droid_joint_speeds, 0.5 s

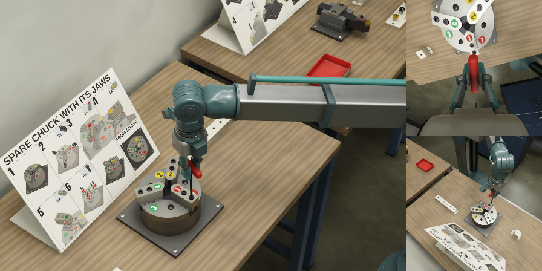R joints 47 97 177 176 0 -97 -121, 603 -587 232, 0 0 -100, -96 27 0, 14. Torso joints 687. Base. Camera 1376 56 1390, -55 -43 -72, -61 79 -1

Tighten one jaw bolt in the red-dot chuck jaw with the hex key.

[0.00, 0.00, 0.000, 0.000, 0.00, 0.00, 2.08, 1.00, 0.000, 0.000, 0.000, 0.000]
